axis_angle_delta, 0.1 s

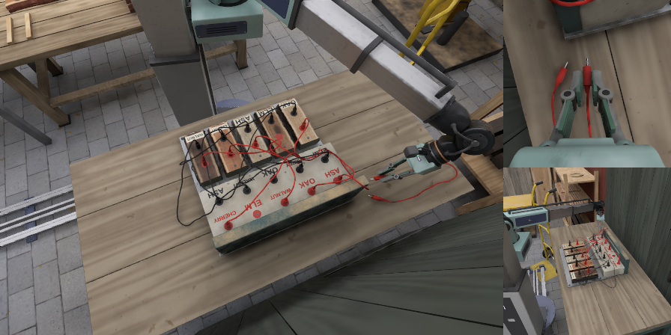R 444 -666 888, -58 -2 -81, -5 100 0, 12. Base. Camera 14 -905 1606, 5 41 -91, 99 -13 -1

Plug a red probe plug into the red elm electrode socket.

position: -3.4 2.5 5.4; rotation: 0.04 -0.94 0.35 11.5; gripper: 0.0
base: 0.0 0.0 0.0
